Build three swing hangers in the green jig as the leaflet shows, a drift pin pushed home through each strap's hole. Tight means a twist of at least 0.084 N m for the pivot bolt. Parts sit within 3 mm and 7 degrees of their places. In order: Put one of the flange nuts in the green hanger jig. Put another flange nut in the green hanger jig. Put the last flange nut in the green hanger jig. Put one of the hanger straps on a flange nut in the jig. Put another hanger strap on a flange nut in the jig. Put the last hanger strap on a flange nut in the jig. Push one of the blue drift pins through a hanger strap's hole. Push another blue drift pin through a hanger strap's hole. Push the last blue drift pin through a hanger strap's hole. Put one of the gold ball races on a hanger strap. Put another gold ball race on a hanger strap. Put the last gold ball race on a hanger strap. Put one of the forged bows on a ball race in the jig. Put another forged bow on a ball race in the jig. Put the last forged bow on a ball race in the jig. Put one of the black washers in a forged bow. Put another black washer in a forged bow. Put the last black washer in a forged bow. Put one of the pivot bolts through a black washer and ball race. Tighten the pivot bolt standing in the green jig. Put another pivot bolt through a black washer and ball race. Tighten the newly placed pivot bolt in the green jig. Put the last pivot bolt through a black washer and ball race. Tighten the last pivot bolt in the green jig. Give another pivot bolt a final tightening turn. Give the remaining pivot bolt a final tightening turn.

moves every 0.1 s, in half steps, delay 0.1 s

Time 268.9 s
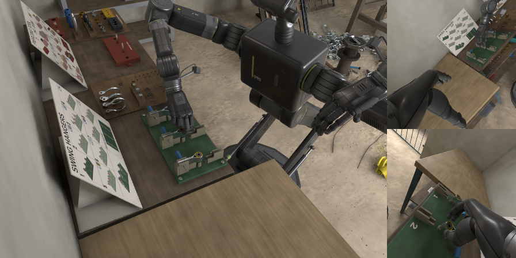C545 R497698452497600494545496411029t515524624i524566625m506570625r490541562l478540554e471635550 L597637397500600500598500521096t515512623i521394624m504394625r487393622l472396602e665652399

Rr500500502
R500498502r500500502l500500502
hold
Rl500500502
hold
R499490506500498500500t500498499i500502500m500501500
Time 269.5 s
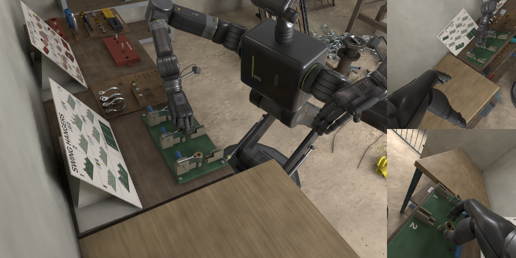C545 R497698451497600494545496411029t515525625i524568625m506569625r490541566l478540558e471635550 L597637397500600500598500521096t515512623i521394624m504394625r487393622l472396602e665652399

R493474513500492500500l501499501
R479466532500482500500t500499500i500502500
R461470558502472498500m500501500
R445478579504466498500l500499501e493536559
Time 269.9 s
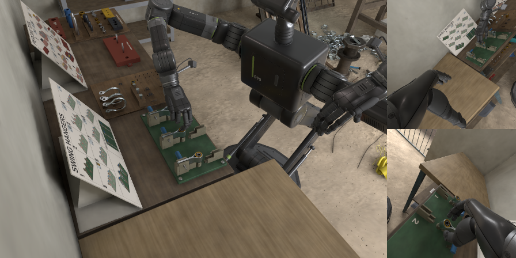C545 R495693455497600494552496415032t515523624i524570625m506570625r490541566l479540559e471637553 L598637397500600500598500521096t515512623i521394624m504394625r487393622l472396602e665652399

R436482592504462498500e497530560
R434486596502462500500e503524558
R432492598502462500500
R432494596504464500500
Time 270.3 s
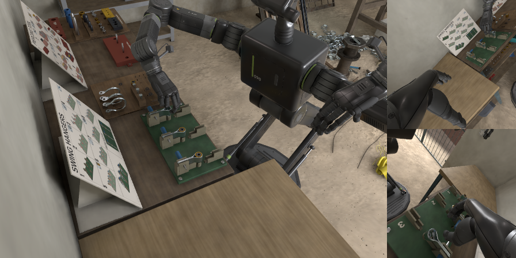C545 R482690473499600495572497431032t515524625i524570626m506570625r490541566l478539560e470644565 L597637398500600500598500521096t515512623i521394624m504394625r487393622l472396602e666651399

R430498598504466500500
R430500598504466500500e505512530
R432502598504466500500e506508526
R432504596504466500500e506508522
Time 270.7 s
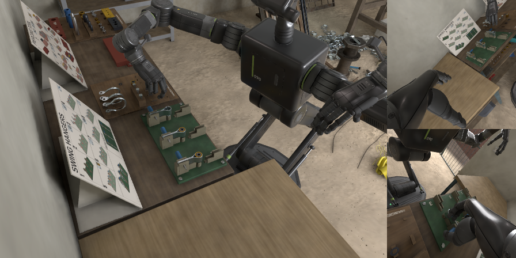C545 R468690493500600496587498450032t515524625i524570626m506570625r490541566l478539560e471648574 L597637398500600500598500521096t515512623i521394624m504394625r487393622l472396602e666651399

R432506596504468500500e503508514
R434510596504468502500e503508512
R434512596504468502500e501508506
R436516594504468502500e498506500
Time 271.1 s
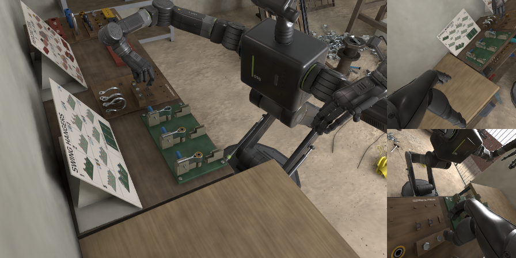C545 R454692512501600497596498471032t515524625i524570626m506571625r490541566l478539560e472650578 L597637398500600500598500521096t515512623i521394624m504394625r487393622l472396602e666651399

R436520592504470502500e498506498
R446522577504474502500e497500494
R461520558504480502500e497496492
R477512536504488502500e499490494
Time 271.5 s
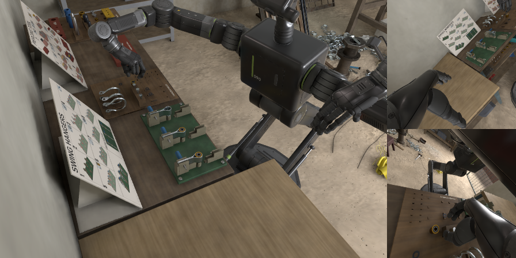C545 R442696529501600499600499490032t515524625i524570626m506571625r490541566l478539560e472651578 L597637398500600500598500521096t515512623i521394624m504394625r487393622l472396602e665651399

hold
hold
R500498500
hold
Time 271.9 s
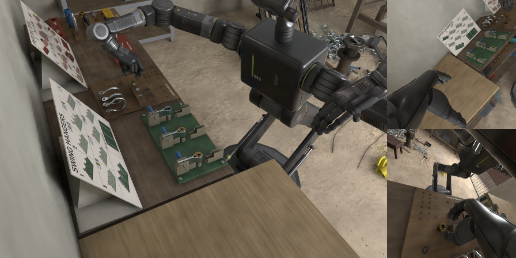C545 R440697532501600500600499494032t515524625i524570626m506571625r490541566l478539560e472650578 L597637398500600500598500521096t515512623i521394624m504394625r487393622l472396602e666651399

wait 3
R502500500
R502500498
hold
R502498500
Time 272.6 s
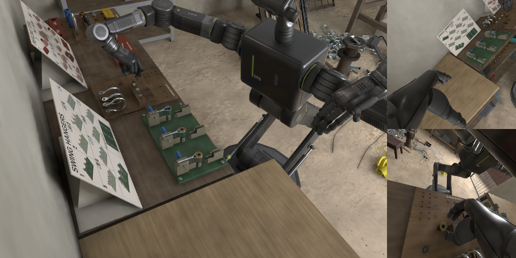C545 R440697532501600501600499494032t515524625i524570626m506571625r490541566l478539560e472650577 L597637398500600500598500521096t515512623i521394624m504394625r487393622l472396602e666651399

hold
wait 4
R502516502
R502534502498500502500
R502538502
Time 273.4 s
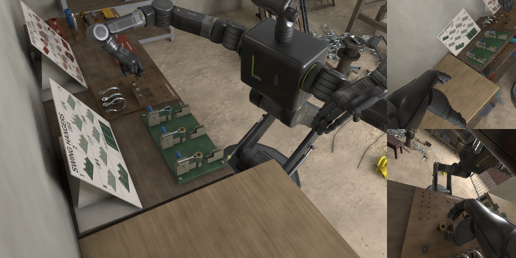C545 R440699531501600500600500494032t515524625i524570626m506571625r490541566l478539560e472650577 L597637398500600500598500521096t515512623i521394624m504394625r487393622l472396602e666651399

R500532500
R502526502
R502522502
hold
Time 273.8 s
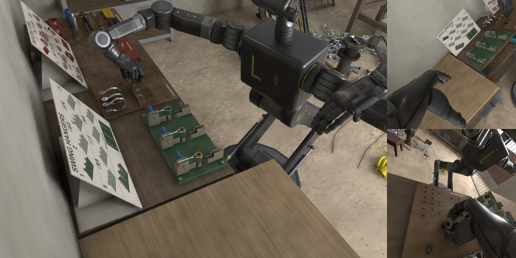C545 R440706532500600500600500494032t515524625i524570626m506571625r490541566l478539560e472653578 L597637398500600500598500521096t515512623i521394624m504394625r487393622l472396602e666651399

hold
R500498500
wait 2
Rt500506500i500494500m500495500
hold
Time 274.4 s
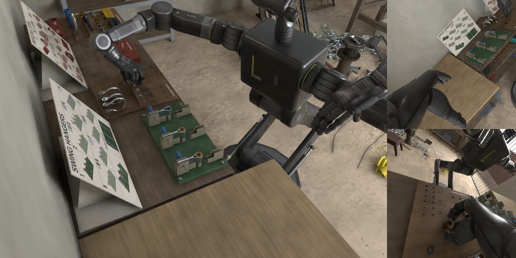C545 R440708532500600500600500494032t515524625i524570626m506571625r490541566l478539560e472654578 L597637398500600500598500521096t515512623i521394624m504394625r487393622l472396602e666651399

Rt500506500i500494500m500495500
Rt500505500i500494500m500495500
Rt500505500i500494500m500495500
Rt500505500i500494500m500495500
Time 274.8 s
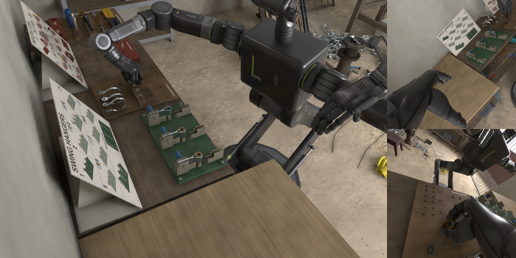C545 R440708532500600500600500494019t515530625i524563626m506565625r490541566l478539560e472654578 L597637398500600500598500521096t515512623i521394624m504394625r487393622l472396602e666651399

Rt500500499i500499499m500498500
Rt500506498i499497499m500499499r500500499l501500499
Rt501511497i499495498m500497498r500500497l501501498
Rt501511497l501501497
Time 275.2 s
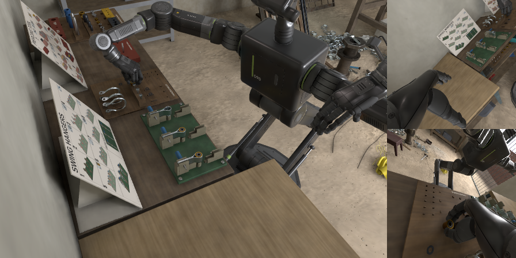C545 R440708532500600500600500494016t515531625i524561626m506562626r490541566l479539560e472654578 L597637398500600500598500521096t515512623i521394624m504394625r487393622l472396602e666651399

Rr500500497
Rr500500497l501500498
Rt501508498m500496499r500500497l500500498
Rr500500497l500500498
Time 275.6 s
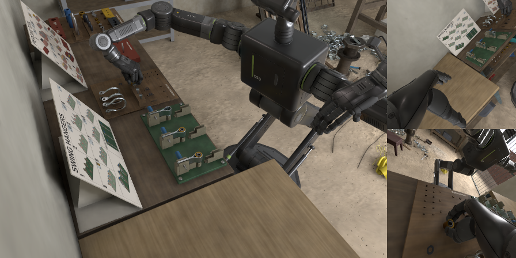C545 R440708532500600500600500494014t515533624i524561626m507562625r490541562l479540556e472654578 L597637398500600500598500521096t515512623i521394624m504394625r487393622l472396602e666651399

hold
R502494502m499496498r500501497l500501498
R502482502
R502464500
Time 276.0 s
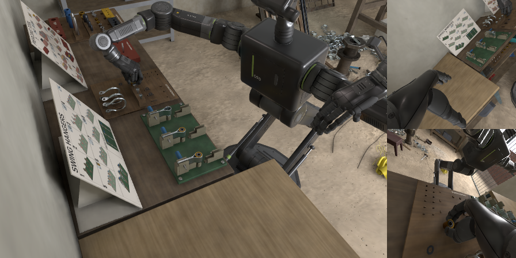C545 R440708532500600500600500494014t515533624i524560626m506562625r490541559l479540554e472654578 L597637398500600500598500521096t515512623i521394624m504394625r487393622l472396602e666651399

R506450495500504500500r500501498l500501498
R511442489500512500500e502476502
R524434476500524498500
R535430459500532498500r499501499
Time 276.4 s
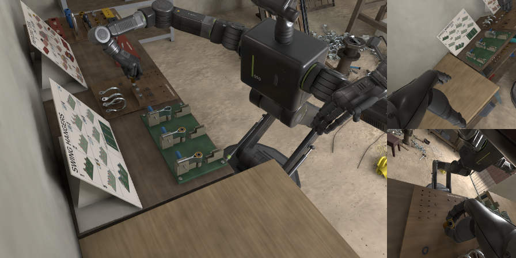C545 R441699531500600500600500490013t515533624i524560626m506562625r490542557l478541552e472651579 L597637398500600500598500521096t515512623i521394624m504394625r487393622l472396602e666651399

R546438448500536498500
R549450442500538498500
R553464437500540498500
R554472433498540498500e509490513
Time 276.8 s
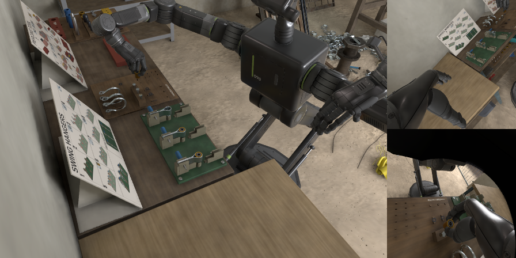C545 R449687521501600500594499467013t515533624i524560626m506562625r490543556l478541551e474648581 L597637398500600500598500521096t515512623i521394624m504394625r487393622l472396602e666651399

R558482433498538498500e509490515
R558486433498538498500e507492511
R558494431498540500500e505494508
R558500429498540500500
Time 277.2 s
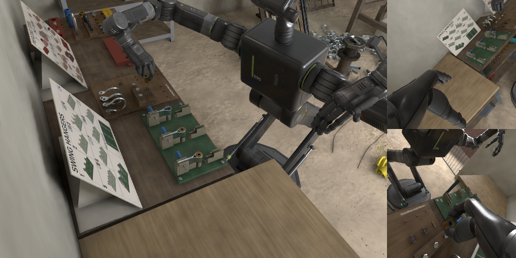C545 R460683507502600500582498442013t515533624i524560626m506561625r490543556l478542551e475646583 L597637398500600500598500521096t515512623i521394624m504394625r487393622l472396602e665652399

R560506429498538498500
R560514429496538498500
R558522429496538500500e499488490
R555528435498536500500
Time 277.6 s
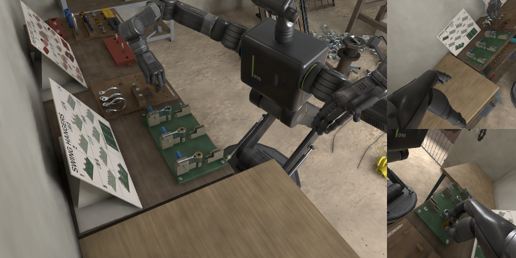C545 R472684492502600499563498422013t515533624i524560626m506561625r490543556l478541551e475645582 L597637398500600500598500521096t515512623i521394624m504394625r487393622l472396602e666651399

R542528450498528500500
R527524468498518500500i498494498
R515516485498508500500
hold
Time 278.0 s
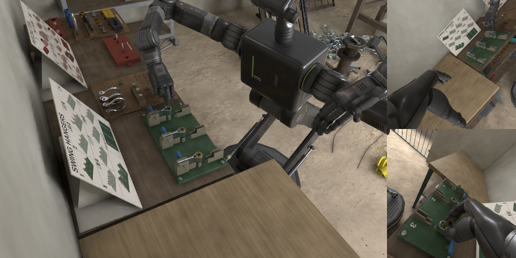C545 R481690481502600498546497411013t515533624i524560626m506561625r490543556l478541551e474643579 L597637398500600500598500521096t515512623i521394624m504394625r487393622l472396602e665652399

hold
hold
hold
hold
R498498502
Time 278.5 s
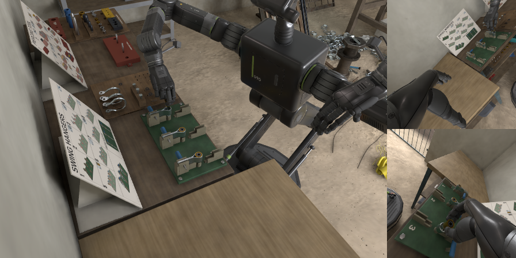C545 R482691480502600497545497411013t515532624i524560625m506561625r490543556l478541551e474643579 L597637398500600500598500521096t515512623i521394624m504394625r487393622l472396602e665652399

hold
hold
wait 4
R500510498510502495500
R497522494519502490500
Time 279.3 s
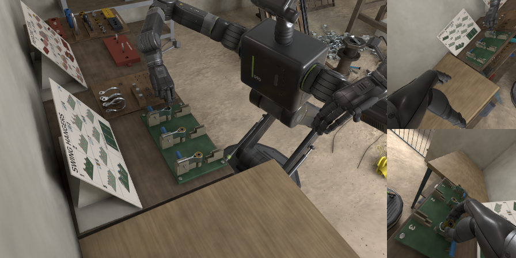C545 R481691480502600497545497411013t515532624i524560625m506561625r490543556l478541551e474643579 L597637398500600500598500521096t515512623i521394624m504394625r487393622l472396602e665652399

R497522494517500490500
hold
R498502500
hold
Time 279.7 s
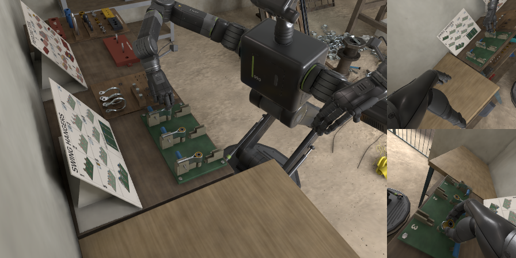C545 R481694480507600507545503411013t515532624i524560625m506561625r490543556l478541551e472642573 L597637397500600500598500521096t515512623i521394624m504394625r487393622l472396602e665652399

R498500500
R496498500500500502500
R500498502497500508500
R504500504493500515500
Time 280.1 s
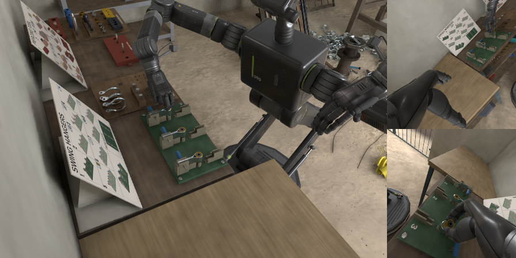C545 R481695479507600507545503411013t515532624i524560625m506561625r490543556l478541551e472642573 L597637398500600500598500521096t515512623i521394624m504394625r487393622l472396602e665652399

R506500505491500517500
R506500505491500517500
R504500504493500511500
R502502504
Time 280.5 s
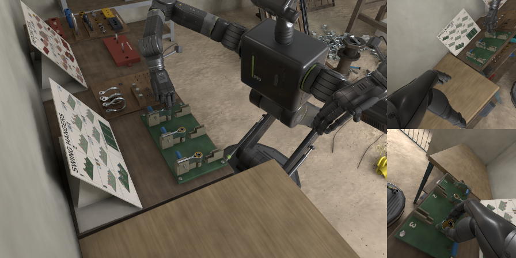C545 R481695480496600502545503411014t515532624i524560625m506561625r490543556l478541551e473642576 L597637398500600500598500521096t515512623i521394624m504394625r487393622l472396602e665652399

R500506502t500509497m501497499
R502510502e500498498
R502510502e500498498
R500508502e500500498
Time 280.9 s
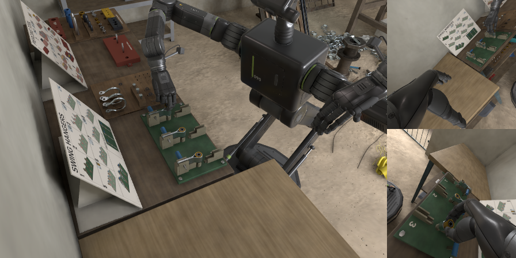C545 R482696480494600500544503410014t515532624i524560625m506562625r490543556l478541551e473643577 L597637398500600500598500521096t515512623i521394624m504394625r487393622l472396602e665651399

R500506502e500500498
hold
hold
hold
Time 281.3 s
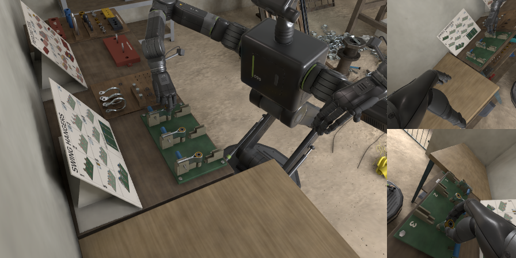C545 R482697480494600500545503411014t515532624i524560625m507562625r490543556l478542551e474642577 L597637398500600500598500521096t515512623i521394624m504394625r487393622l472396602e666651399

Rt500506499i499496499m500498500
Rt500502500i500499500m500499500
Rt500499500i500501500m500501500
Rm500502500
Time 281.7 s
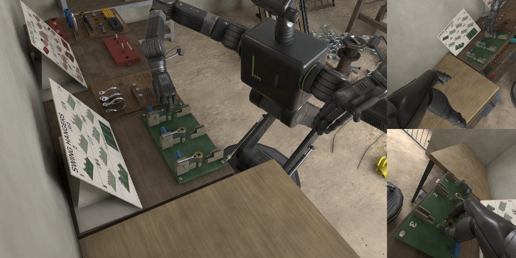C545 R482697480494600500545503411015t514531625i524560626m507562625r490543556l478541551e474642577 L597637398500600500598500521096t515512623i521394624m504394625r487393622l472396602e666651399

Rt500499500i500502500m500503500
Rt500498500i500503500m500503501
Rt500495500i500507500m500506501r500499501l500499501
Rm500508501r500499504l500499504
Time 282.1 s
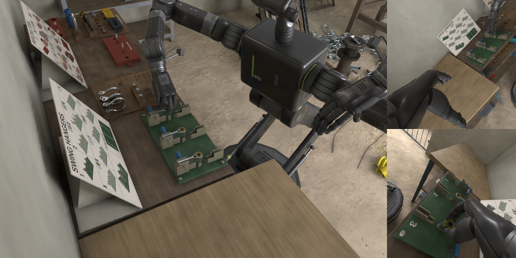C545 R482698480494600500545503411019t514529625i524563626m507563624r490543556l478541551e474642577 L597637398500600500598500521096t515512623i521394624m504394625r487393622l472396602e666651399

Rm500508501l500499503
Rt501499500i500501500m500502500r500499507l501499506
Rm500498500l501499504
Rr500499505l501499504
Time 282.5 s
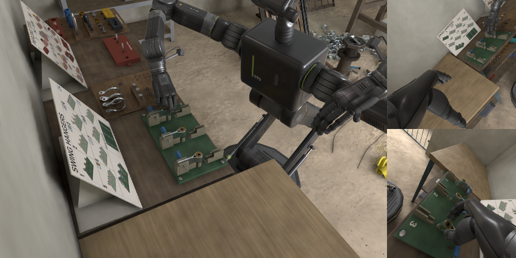C545 R482698480494600500545503411029t515525624i524569626m507570625r490541562l478540557e474642577 L597637398500600500598500521096t515512623i521394624m504394625r487393622l472396602e666651399

Rr500500502
hold
Rr500500501
hold
R500492502
R500482502
R500478502
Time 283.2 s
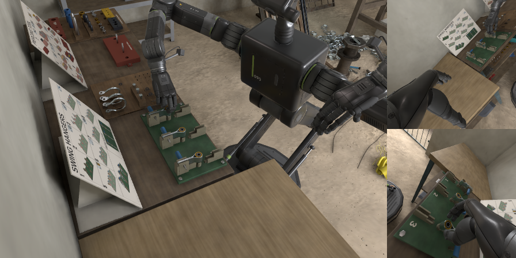C545 R482697480494600500545503411028t515525624i524568626m507568625r490540566l479539559e474642577 L597637398500600500598500521096t515512623i521394624m504394625r487393622l472396602e666651399

R500486502
R500494502
hold
hold
Rt500499500i500502500
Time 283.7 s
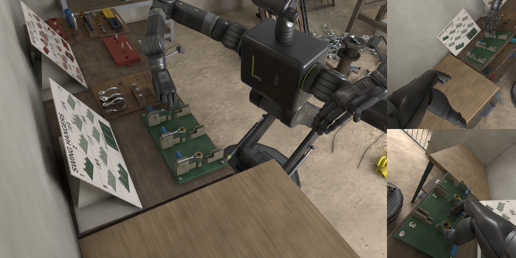C545 R482695480494600500545503410028t515525624i524568626m507568625r490540566l479539559e474641577 L597637398500600500598500521096t515512623i521394624m504394625r487393622l472396602e666651399

Rt500491502i499511502m499491494
Rt500478502i497524502m498481478
Rt500469499i495531499m499476460
Rt500472497i495525496m501486459
Ri494514496m501495473
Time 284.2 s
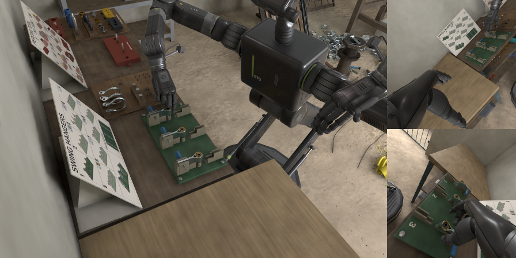C545 R482695480494600500545503411049t515506627i521592628m505548603r490540566l479539559e474641577 L597637398500600500598500521096t515512623i521394624m504394625r487393622l472396602e666651399

Rt500492498
Rm500500496
hold
hold
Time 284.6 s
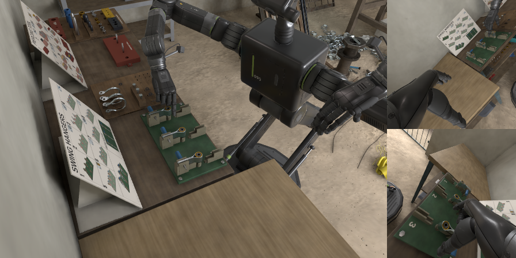C545 R482695480494600500545503411071t515488623i515605624m506544575r490540566l479539559e474641577 L597637398500600500598500521096t515512623i521394624m504394625r487393622l472396602e666651399

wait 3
R481486514492498503500t500510501i500495501
R456474526482496504500t500515501i500489501
R429470540474496502500t500515499i500489501
R412476552472496502500t500511494i500488496
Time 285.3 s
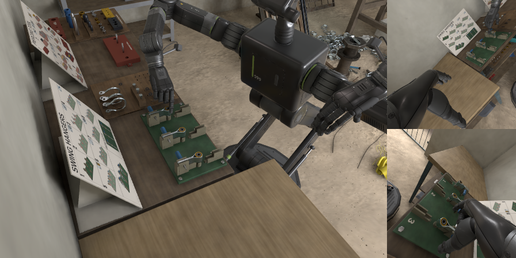C545 R478692482493600495546498411060t515497624i515600625m506544575r490540566l479539559e475644582 L597637397500600500598500521096t515512623i521394624m504394625r487393622l472396602e666651399

R401484557472494502500t501511487i500486488
R398488555472494502500t501510484i501486483e516530541
R396492555474494502500t501509488i501489487e512520527
R398492555474496502500t501511494i501490494e507516515
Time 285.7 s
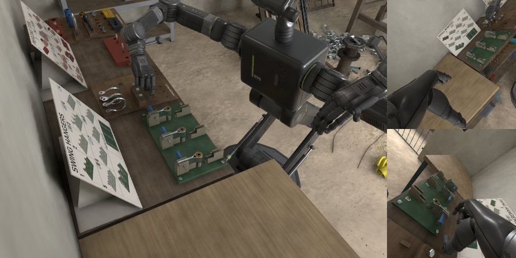C545 R458688491492596475549482415034t516513613i516581614m506544575r490540566l479539559e479652592 L597637398500600500598500521096t515512623i521394624m504394625r487393622l472396602e666651399

R398496555474496502500t501510498i501490499e500516504
R398496553474496502500t501512499i501489500e493512491
R400498553476494502500i501495500
R408498548478494502500i500495500
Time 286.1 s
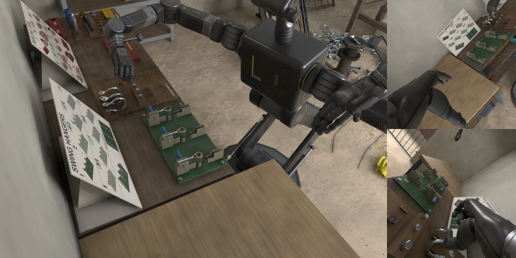C545 R437687502493590457552467421016t517525607i517568608m506544574r490540566l479539559e479655594 L597637398500600500598500521096t515512623i521394624m504394625r487393622l472396602e665652399

R429500536482496502500t499495500i500497499e481518466
R450500524488498501500t499495499i501494498m500500498r500500498l500500499e485522471
R477500512494500501500t500499500i500499500m501500500r501500500l500500501
R492500505t501503500m500500501r500500501
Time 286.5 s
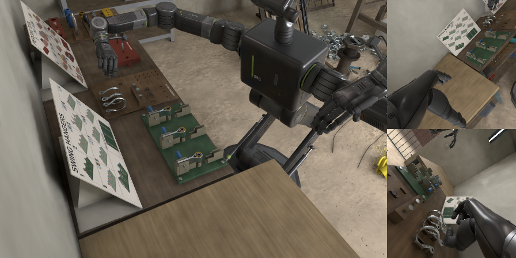C545 R422687509494583445554457428013t517526606i518563608m506543574r490540566l479539559e475658587 L597637398500600500598500521096t515512623i521394624m504394625r487393622l472396602e666651399

Rt501504501m500500501r500500501l500500501
Rt500501500i500499500
Rt500502500i500500499
hold
Ri500501500
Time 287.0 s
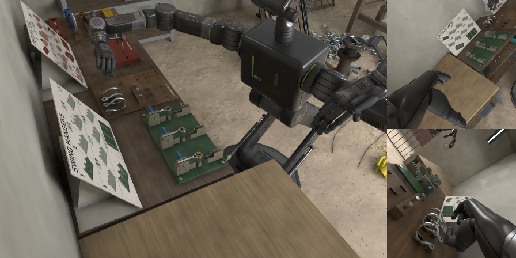C545 R420687510494583444554456428009t517530606i518563607m506543574r490540566l478539560e475659587 L597637398500600500598500521096t515512623i521394624m504394625r487393622l472396602e665651399

hold
R504496500
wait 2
R500498502
hold
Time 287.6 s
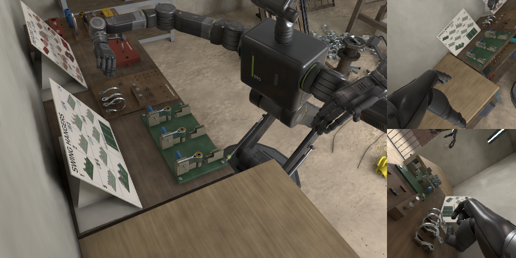C545 R421687510494583445554456428008t517530606i518564608m506543574r490540566l478539560e475659587 L597637398500600500598500521096t515512623i521394624m504394625r487393622l472396602e665651399

hold
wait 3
R510518497512500505500
R517538492523500510500
R519548490527500512500
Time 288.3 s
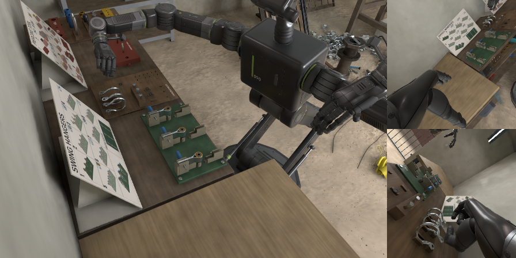C545 R421689510493584447555459427008t517530606i518564608m506543574r490540566l478539560e475659587 L597637398500600500598500521096t515512623i521394624m504394625r487393622l472396602e665651399

R515544493523500512500
R510538495515500507500
R506530499
R502518500
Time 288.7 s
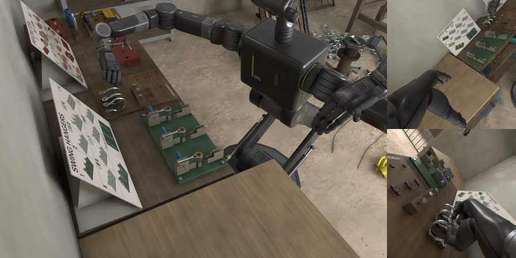C545 R424698508486591461557475422008t517530606i518564608m506543574r490540566l478539560e476659588 L597637398500600500598500521096t515512623i521394624m504394625r487393622l472396602e665651399

hold
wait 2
Rt500502500i500497500
Rt500504500i500495500
Rt500504500
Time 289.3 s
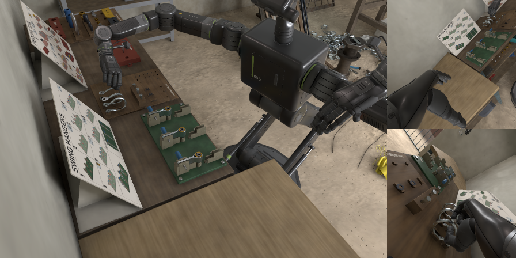C545 R424701508486591461557475422008t517531606i518563608m506543574r490540566l478539560e475660588 L597637398500600500598500521096t515512623i521394624m504394625r487393622l472396602e665651399

Rt500503500i501495500
Rt500502500i501495500
Rt500502500i501495500
Rt500502500i500495500
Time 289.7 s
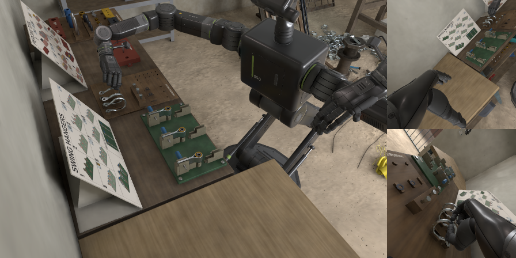C545 R424701508486591461557475422000t517535607i519558608m506543574r490540566l478539560e475660588 L597637398500600500598500521096t515512623i521394624m504394625r487393622l472396602e665651399

R502498502t500502500i500499500
Rt500502498i500496498l501500499
Rt501509494i502490493m500500497r500500497l501500497
Rt502516489i504483488
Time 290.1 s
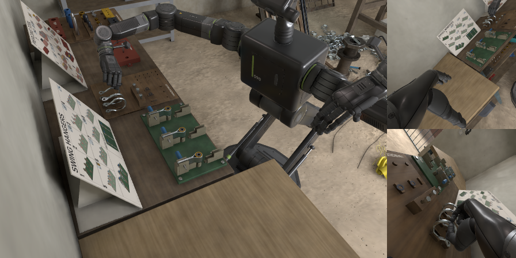C545 R424701508486591461557475422000t517536606i519555608m506543574r490540566l479539559e476660588 L597637398500600500598500521096t515512623i521394624m504394625r487393622l472396602e665651399

Rt503517489i504483487m500500497r500500497l501500497
Rt502518489i504482487m500500497r500500497l501500497
Ri504482487m500500497r500500497
Rm500500497r500500497l500500498
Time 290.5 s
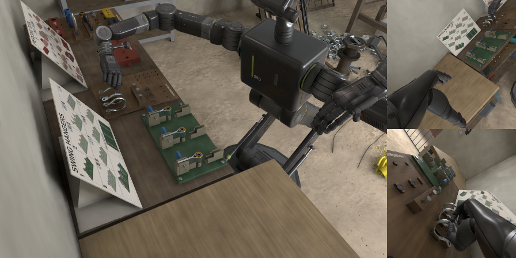C545 R424701508487591461557475422000t518537605i519553608m506543570r490540562l479539556e476660588 L597637398500600500598500521096t515512623i521394624m504394625r487393622l472396602e665652399

Rm500500497r500500497l500500498
hold
Rm500500497r500501497l500501498
R502488500
R502472500
R504456500i504482486m500501498r499501499l500501499
